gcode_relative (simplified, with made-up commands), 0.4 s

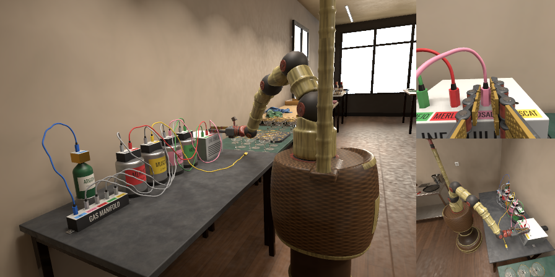R 760 -478 935, 100 0 0, 0 -100 1, 16. Base. Camera -141 1105 1265, 50 -84 -21, -87 -50 -6

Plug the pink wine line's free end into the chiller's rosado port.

G91 G1 X-0.7 Y-0.7 Z3.6 A-0.2 B-0.2 C0.2 S30.5
